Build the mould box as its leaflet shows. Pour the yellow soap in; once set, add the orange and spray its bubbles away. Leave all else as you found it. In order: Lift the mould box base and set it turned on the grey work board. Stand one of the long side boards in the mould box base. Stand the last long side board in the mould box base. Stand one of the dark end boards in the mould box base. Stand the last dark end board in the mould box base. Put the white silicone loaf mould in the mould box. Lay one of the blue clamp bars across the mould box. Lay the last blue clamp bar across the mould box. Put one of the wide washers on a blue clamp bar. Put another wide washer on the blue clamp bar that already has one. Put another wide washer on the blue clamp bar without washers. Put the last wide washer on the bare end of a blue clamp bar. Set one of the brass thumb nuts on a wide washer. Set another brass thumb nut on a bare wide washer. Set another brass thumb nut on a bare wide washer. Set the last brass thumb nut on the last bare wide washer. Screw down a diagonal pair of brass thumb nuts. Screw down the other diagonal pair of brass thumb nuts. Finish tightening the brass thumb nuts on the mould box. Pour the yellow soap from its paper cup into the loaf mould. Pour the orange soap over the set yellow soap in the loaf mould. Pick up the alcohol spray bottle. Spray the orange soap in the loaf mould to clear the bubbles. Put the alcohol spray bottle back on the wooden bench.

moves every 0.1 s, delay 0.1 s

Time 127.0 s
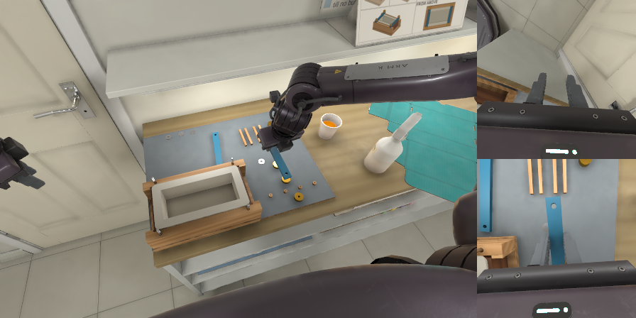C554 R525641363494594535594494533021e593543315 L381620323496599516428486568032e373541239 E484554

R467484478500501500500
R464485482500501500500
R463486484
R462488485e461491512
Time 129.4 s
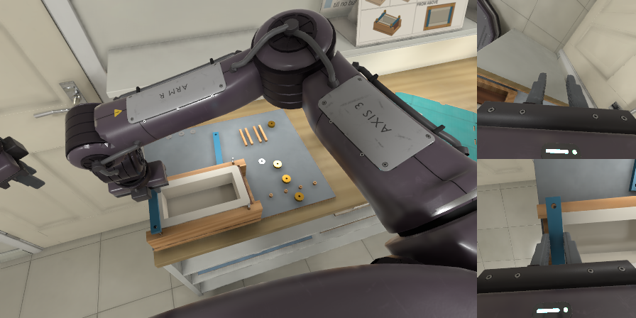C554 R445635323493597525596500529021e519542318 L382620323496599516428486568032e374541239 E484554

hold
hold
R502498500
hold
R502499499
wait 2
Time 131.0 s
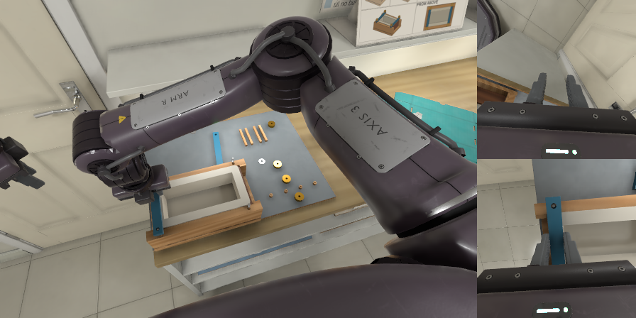C554 R446639323493597525596500529021e518544318 L382620323496599516428486568032e374541239 E484554

R502504499
R501504499
R501505499
hold
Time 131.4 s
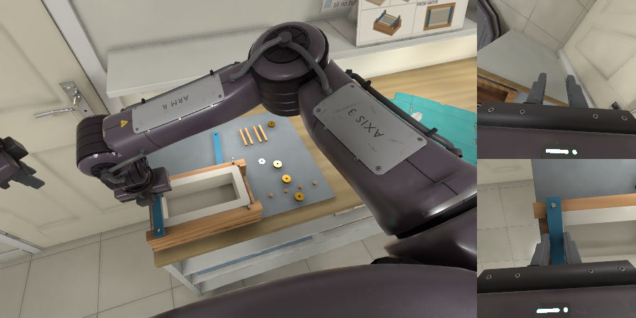C554 R446641323493597525596500529021e518546318 L382620323496599516428486568032e374541239 E484554

R502501499
hold
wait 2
R501499500500500500512
hold
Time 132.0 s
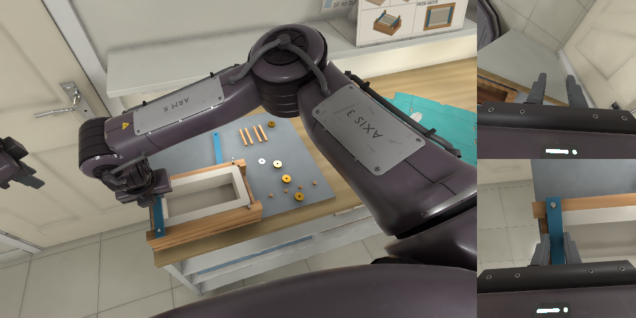C554 R446642323493597525596500529021e518546318 L382620323496599516428486568032e374541239 E484554

hold
hold
hold
hold
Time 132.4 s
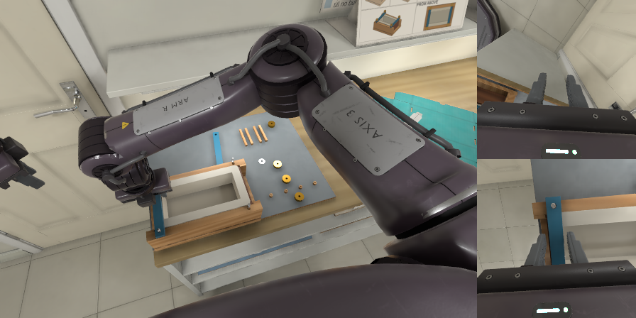C554 R446642323493597525596500529033e518546318 L382620323496599516428486568032e374541239 E484554

R502494497
R503484495
R503477494
R504475493
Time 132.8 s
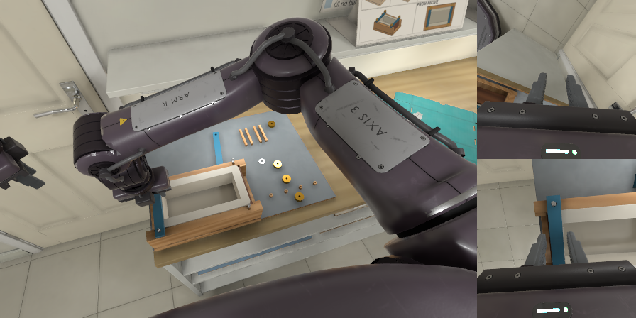C554 R446638322493596525596500529033e519545318 L382620323496599516428486568032e374541239 E484554

R506478500502501502500
R510484511506501505500
R516490524508501506500
R521495537508502507500
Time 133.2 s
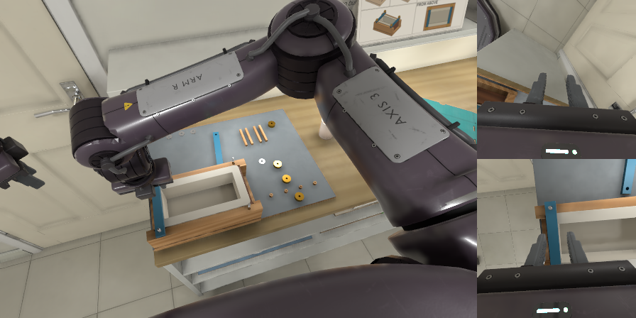C554 R449630325488594531596503528033e523540320 L382620323496599516428486568032e374541240 E484554

R526501543506503506500e533497511
R529508543504503504500
R531515540501503502500
R533521535499503499500
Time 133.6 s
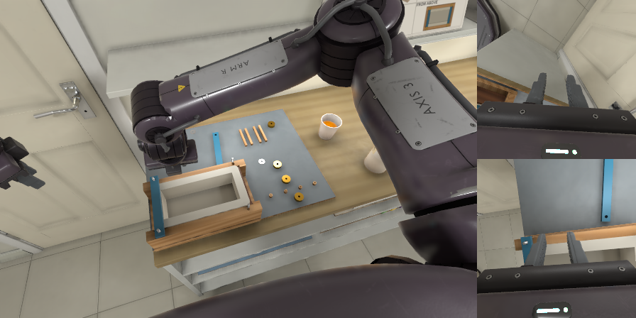C554 R460632343483591539597508524033e537538324 L382620323496599516428486568032e373541239 E484554

R534525533497503498500
R535527531495503497500
R534526529493503495500
R531522529493503495500
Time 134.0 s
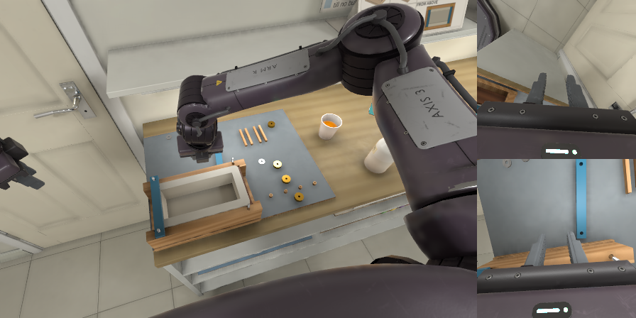C554 R475643358489593534598505519033e548544327 L381620323496599516428486568032e373541239 E484554

R524516525494503496500
R517509518496502497500
R510504510497501498500
R504501503499500499500
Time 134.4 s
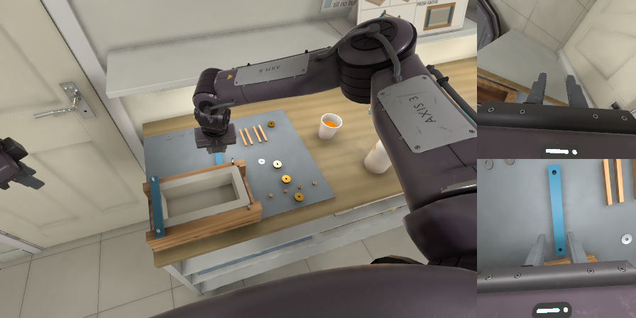C554 R484650368495597526599501516033e550548327 L381620322496599516428486568032e373541239 E484554

hold
hold
hold
R501506501e492501499
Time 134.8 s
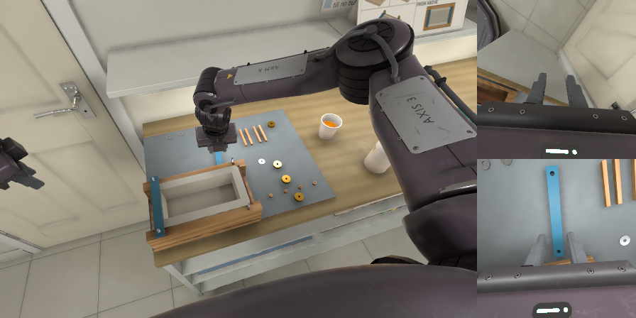C554 R484650369496597525599500516033e549548327 L381620322496599516428486568032e373541239 E484554

R501513503e490507499 Le501500504
R501516504
R501516503
R501516502
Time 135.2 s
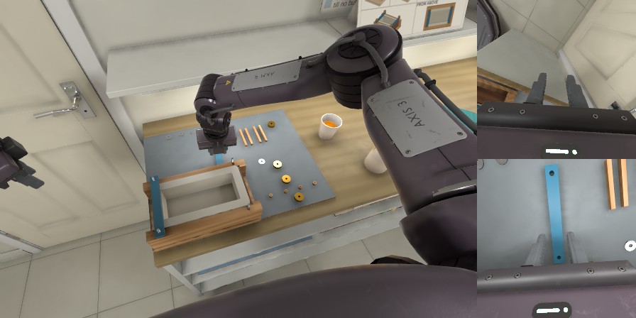C554 R484656370496597525599500516033e547550327 L381620323496599516428486568032e373541239 E484554

R501514503
R501513502
R500510502
R501505501
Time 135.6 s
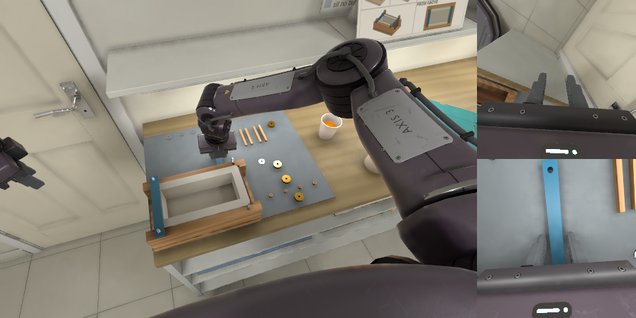C554 R484662372496597525599500516033e545555327 L381620322496599516428486568032e373541239 E484554

hold
hold
R501499499500500500467
R501499499
hold
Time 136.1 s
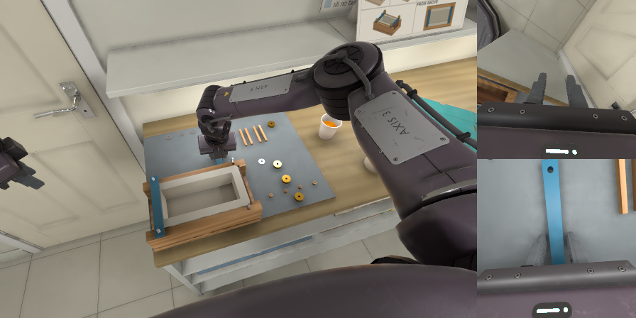C554 R483663372496597525599500516033e544556326 L381620322496599516428486568032e373541239 E484554

hold
hold
L502499499
R502498499
R502493499
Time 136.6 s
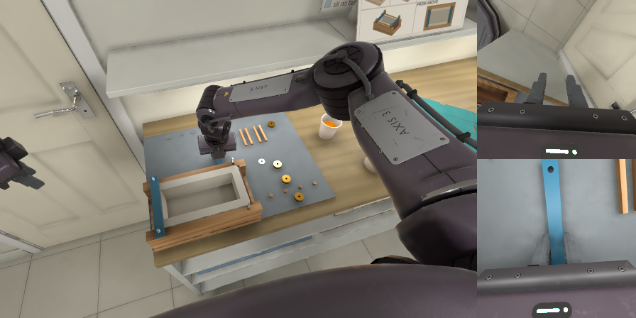C554 R484663372496597525599500516021e544556326 L382620322496599516428486568032e373541239 E484554

R501486499
R501482499
R501481499
R501483499
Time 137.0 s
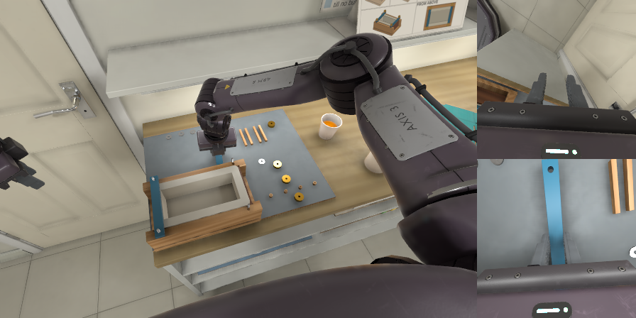C554 R484658372496597525599500516021e545553327 L382620322496599516428486568032e373541239 E484554

R501487499
R501493499
hold
hold
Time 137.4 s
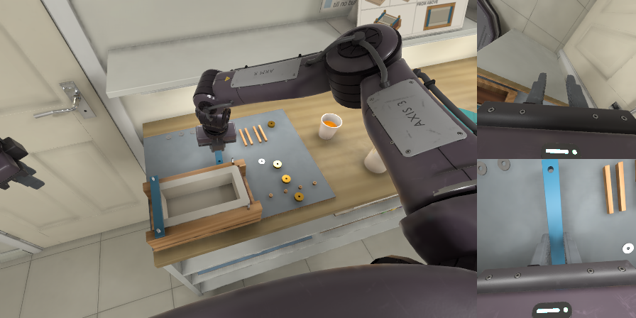C554 R484653372496597525599500516021e546550327 L382620322496599516428486568032e373541239 E484554

R500495500506500501500
R498490501512500502500
R495483501517499503500
R491476499521499504500
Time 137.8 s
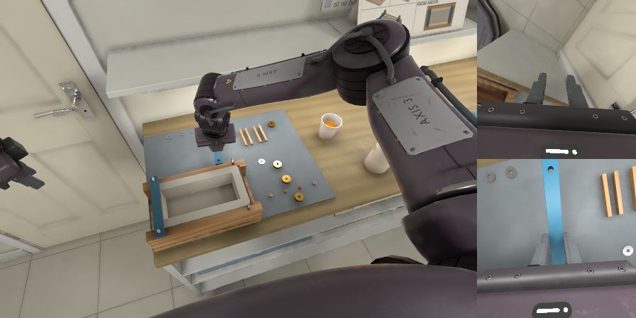C554 R482651372494593537599500516021e548549327 L382620322496599516428486568032e373541239 E484554

R488469496523499505500e498485499
R485465491522498504500
R487462486520498503500
R491463482517498502500
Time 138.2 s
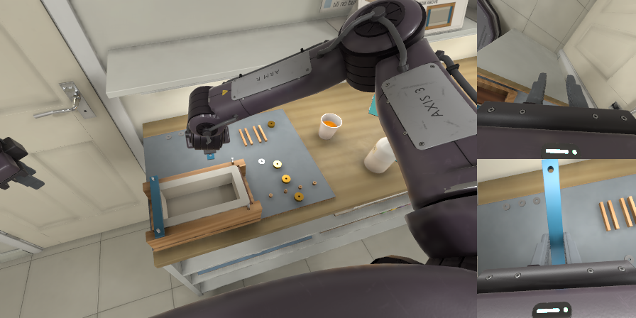C554 R476637370487575565598500519021e549542326 L381620322496599516428486568032e373541239 E484554

R501468476512498501500
R511475471508498500500
R521485470503499500500
R528495470498499499500e514492499
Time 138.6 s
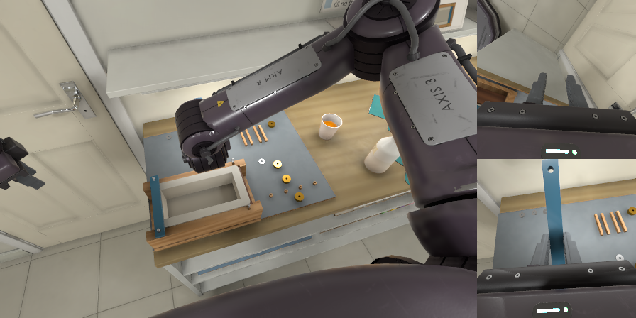C554 R478624359484563576598499522021e548537326 L382620323496599516428486568032e374541239 E484554

R533502471494499497500
R534507472491499497500
R534511472488499497500
R534514472485499496500
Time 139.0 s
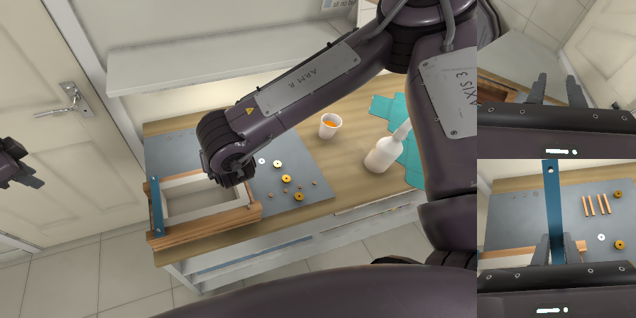C554 R491625347485571569597498524021e557534325 L382619323496599516428486568032e373541239 E484554

R531516471482499495500
R526517471479498495500
R516514473478498495500e522500495
R507509477479499496500e510499497
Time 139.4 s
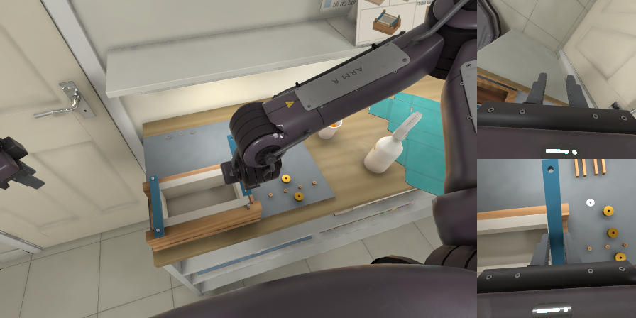C554 R503632335489588545596498527021e571535323 L381619323496599516428486568032e373541239 E484554

R501505484484499497500
R499503490489499498500
hold
hold
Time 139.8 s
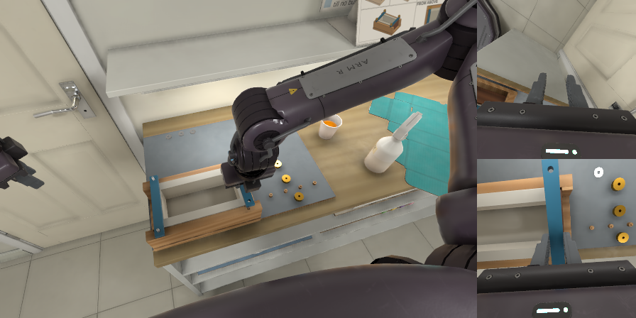C554 R503635328492597525596500529021e574535323 L381619323496599516428486568032e373541239 E484554

R501499499500500500500
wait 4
R502500499
hold
R501500499
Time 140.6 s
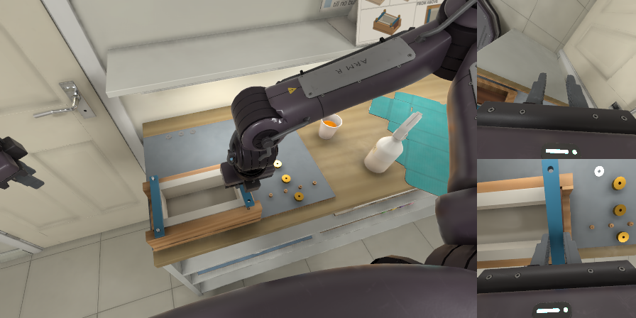C554 R503635328493597525596500529021e574535323 L381619323496599516428486568032e373541239 E484554

hold
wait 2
R501501499
R501503499
R501504500
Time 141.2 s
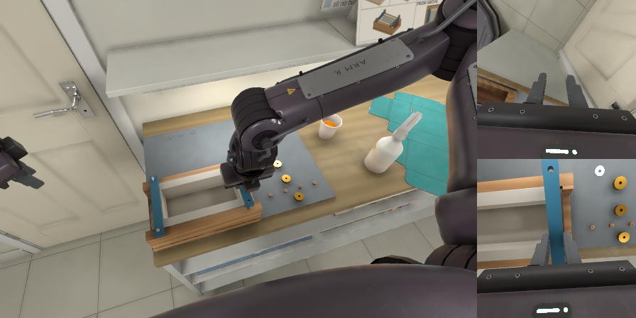C554 R503635328493597525596500529021e574536323 L381619323496599516428486568032e373541239 E484554

R501504500
R501504499
R501505499
R501505499
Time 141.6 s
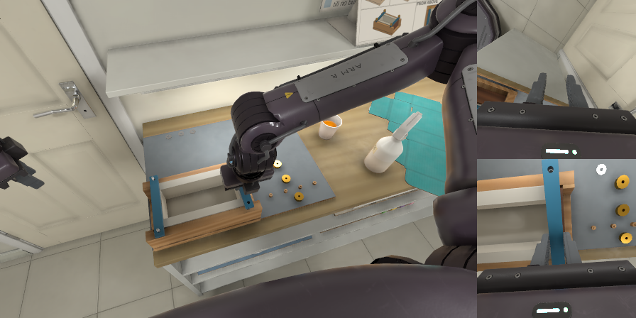C554 R503638329493597525596500529021e573537323 L381619323496599516428486568032e373541239 E484554

R502504499
R502504499
R501505499
R501505499
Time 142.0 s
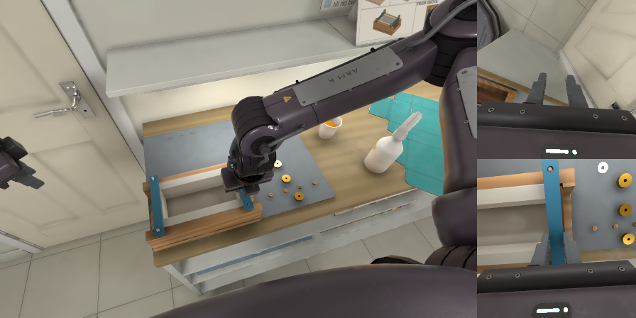C554 R503640329493597525596500529021e573538324 L381619323496599516428486568032e373541239 E484554

R501504499
R501503499
hold
hold
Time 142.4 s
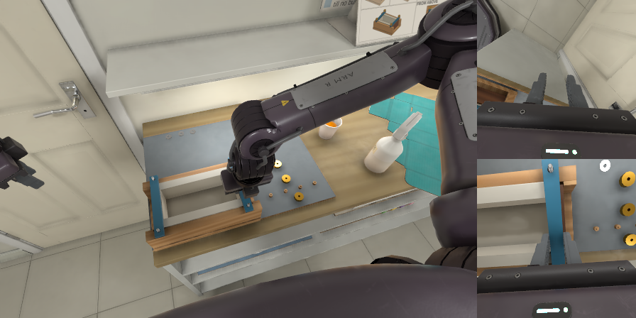C554 R503642328493597525596500529021e572540324 L381619323496599516428486568032e373541239 E484554

hold
R502500500500500500512
hold
hold
R501500499
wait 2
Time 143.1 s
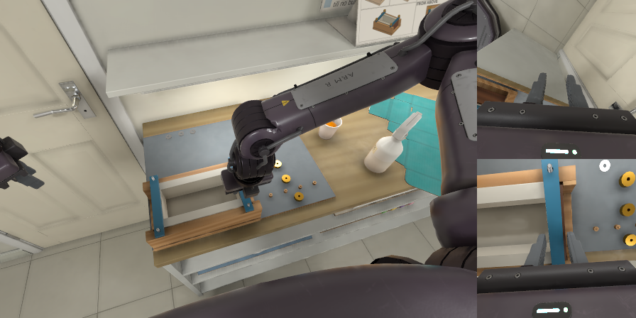C554 R503642329493597525596500529033e572540324 L381619323496599516428486568032e373541239 E484554

R502494498
R502486496
R503480494
R503476493
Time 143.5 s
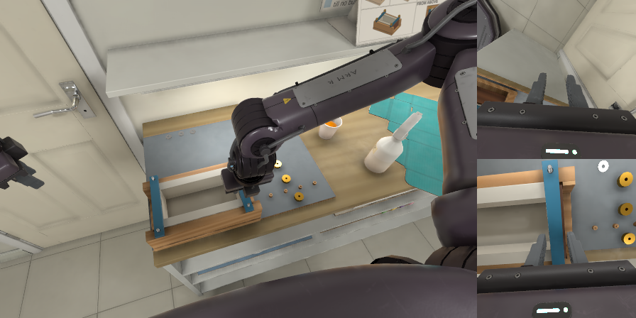C554 R503639328493597525596500529033e573539323 L381619323496599516428486568032e373541239 E484554

R504479496500502500497
R507486502499505500500
R511495511497508501500
R516503521495512501500e515502496
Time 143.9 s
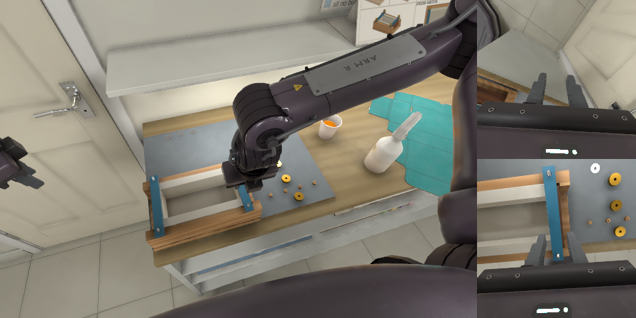C554 R505631327493597524597500525033e576534322 L381619323496599516428486568032e373541239 E484554

R520510529494514501500
R521516534494515501500
R520520536494516501500
R518522537495516501500
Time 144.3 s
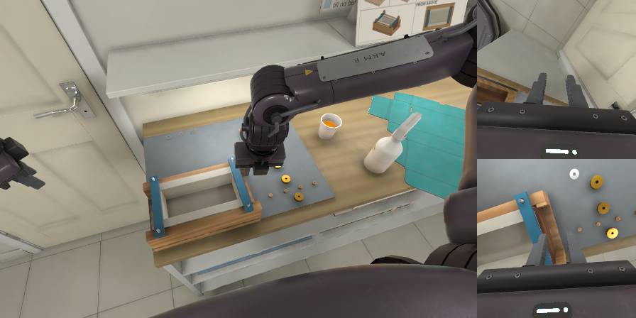C554 R512636339496598517600503505030e582538320 L381620323496599516428486568032e373541239 E484554

R514524537495517501500
R512525537494517500500
R509525534494517500500
R506523529494516500500
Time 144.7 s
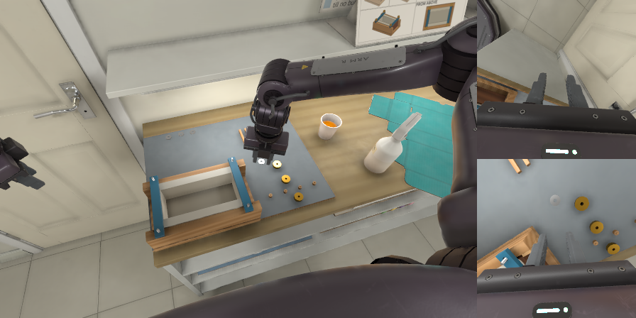C554 R519646356499600508598503479030e580545322 L381620323496599516428486568032e373541239 E484554

R504519522495513500500
R502513515497510500500
R502507508499506500500
R501502502
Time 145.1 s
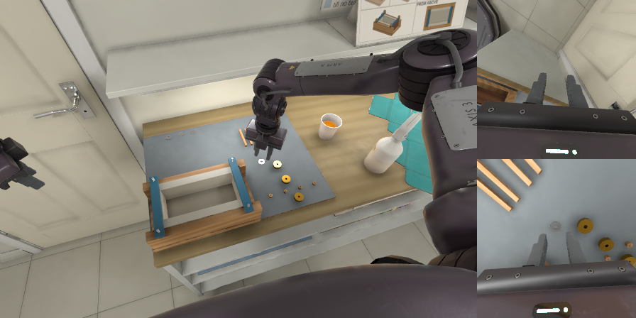C554 R521655366500600500591500459030e573551324 L381620322496599516428486568032e373541239 E484554

hold
hold
hold
R501501499
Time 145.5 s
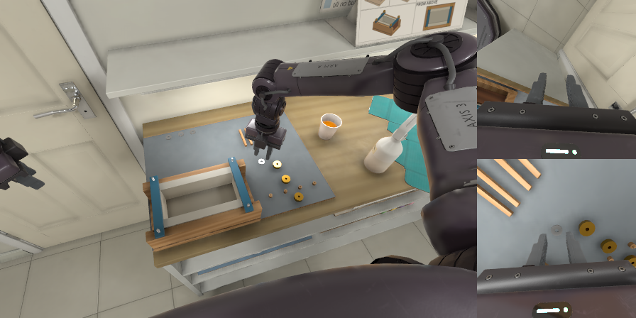C554 R520656367500600500591500458030e572552325 L381620322496599516428486568032e373541239 E484554

R501503499
R501504499
R501504498
R501505498
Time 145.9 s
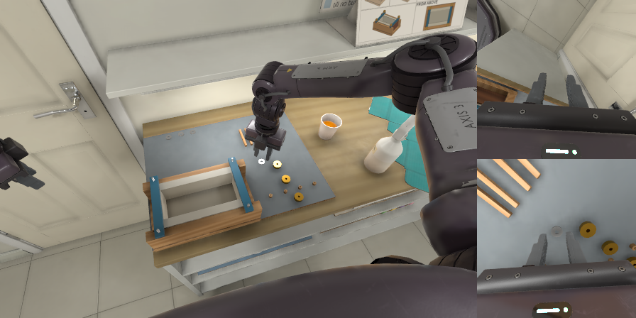C554 R521658367500600500591500458030e571552325 L381620322496599516428486568032e373541239 E484554

R501505498
R501504499e493499503
R501504499e493500503
R500504499
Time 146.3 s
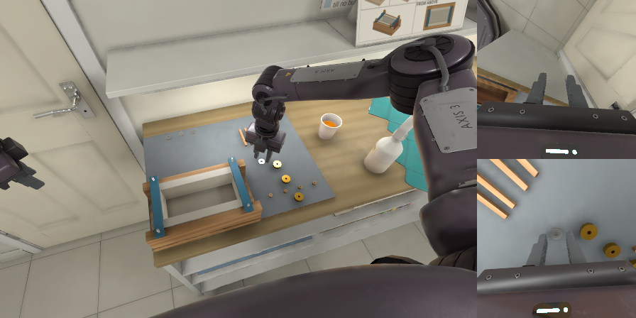C554 R521660367500600500591500458030e571552325 L381620322496599516428486568032e373541239 E484554

R501505498
R501504499
R501504499
R501505499
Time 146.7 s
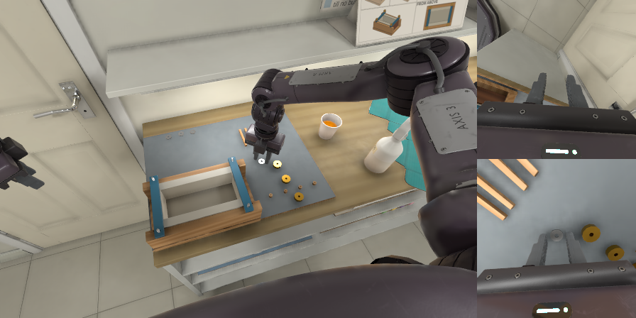C554 R520662367500600500591500458030e570553325 L381619322496599516428486568032e373541239 E484554

R502505499
R502504499
R501502499
R500502499
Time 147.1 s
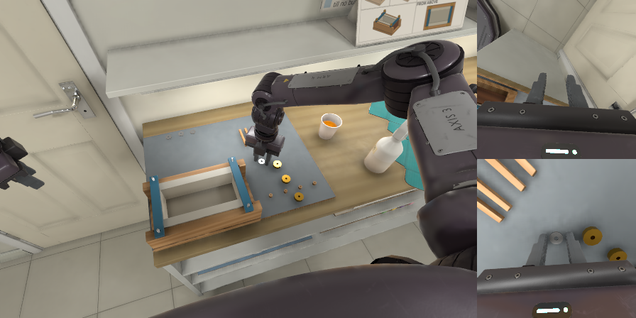C554 R521664367500600500591500458030e569555325 L381619322496599516428486568032e373541239 E484554

hold
R501502499
R501499499
hold
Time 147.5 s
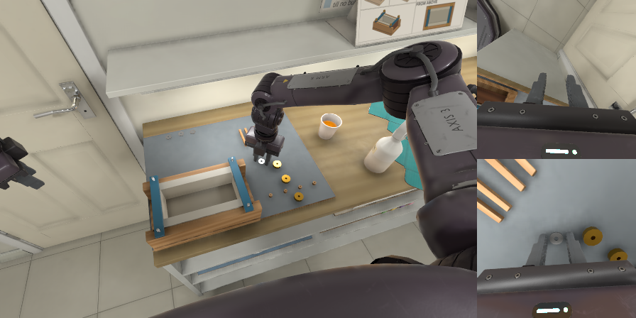C554 R521664367500600500591500458030e569555326 L381619323496599516428486568032e373541239 E484554

hold
hold
hold
hold
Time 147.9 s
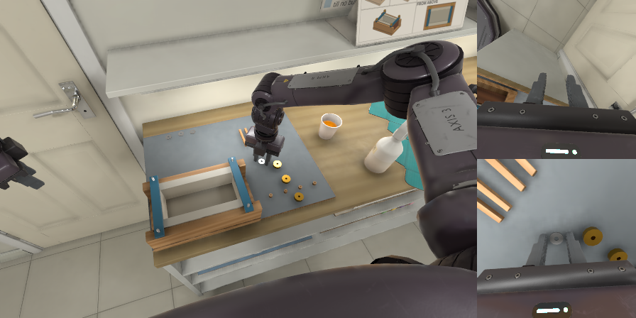C554 R521664367500600500591500458030e569555325 L381619322496599516428486568032e373541239 E484554

R501500499
R500501499500500499497
hold
R501501499500500500496
hold
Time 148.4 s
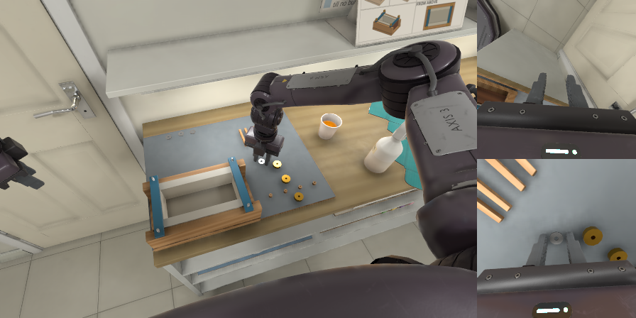C554 R520664367501600500591499457030e568555326 L381619323496599516428486568032e373541239 E484554

R501501498500500500497
hold
R501501498500500500497
hold
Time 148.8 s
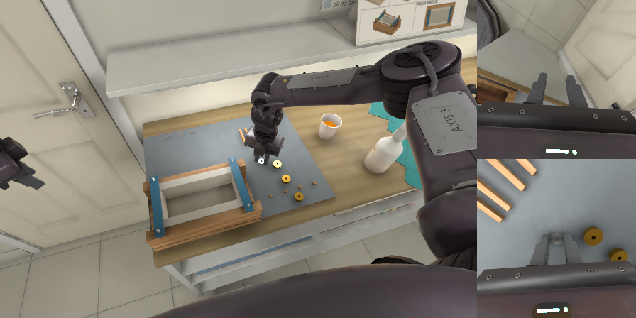C554 R520664367500600500590500457023e569555326 L381620323496599516428486568032e373541239 E484554

R502501498500500500497
hold
R501500498
R501496498500500500496
R501490499500500500508
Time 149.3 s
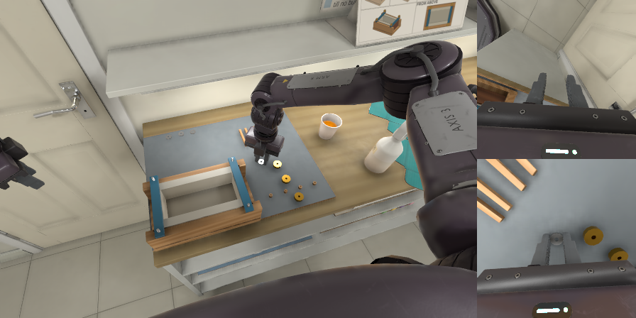C554 R520664367500600500590500457020e569555325 L381620322496599516428486568032e373541239 E484554

R501486500
R501486498
R501487498
R501489500
